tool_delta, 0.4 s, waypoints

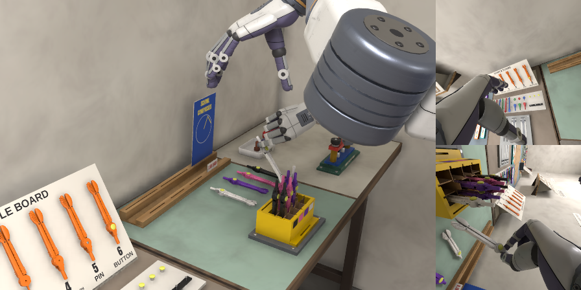R 132 465 1129, -75 56 35, -46 -6 -88, 0, tips 15 38 124, 16 57 126, 7 45 64, -10 42 57, -22 42 52. L 61 211 769, 0 100 0, 98 0 -18, 96, tips 15 12 123, 21 -106 124, 4 -106 125, -13 -107 122, -28 -104 102. Base. Camera 643, 1 39 92, 100 -4 0

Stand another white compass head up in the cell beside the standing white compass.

R537514394503445499500t501508497i501492497m500500500r500499501l501499501 L500500500500500500500 B500500500
